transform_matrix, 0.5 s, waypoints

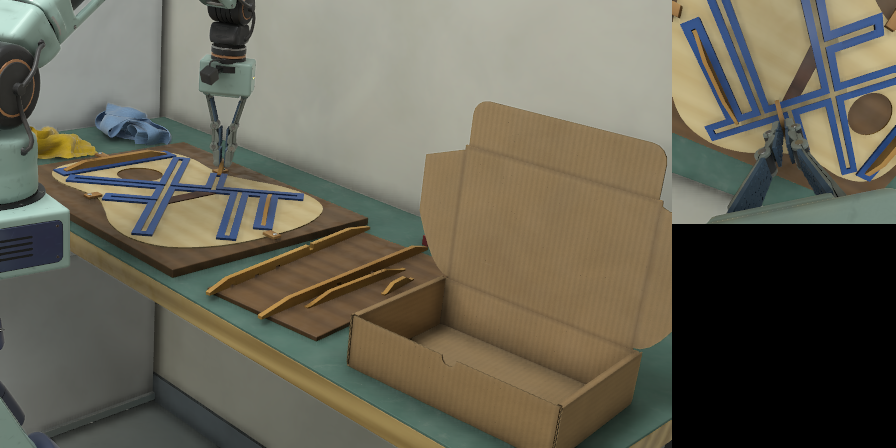R 588 305 85, -1 0 -100, -75 66 1, 6. Base. Camera -408 -1232 633, 60 72 -34, 78 -62 8
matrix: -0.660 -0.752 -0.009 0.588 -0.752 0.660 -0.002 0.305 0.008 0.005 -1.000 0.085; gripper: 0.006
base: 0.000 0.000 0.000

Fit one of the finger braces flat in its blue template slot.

matrix: -0.624 -0.781 -0.008 0.596 -0.781 0.624 0.000 0.336 0.005 0.006 -1.000 0.065; gripper: 0.000
